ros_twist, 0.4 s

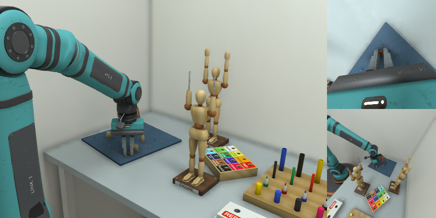R 521 159 23, 0 0 -100, -71 71 0, 13. Camera -200 -627 577, 71 61 -34, 66 -75 2

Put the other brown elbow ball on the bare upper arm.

twist: {linear: {x: 0.000, y: 0.000, z: 0.043}, angular: {x: 0.00, y: 0.00, z: 0.00}}
gripper: {position: 0.000}
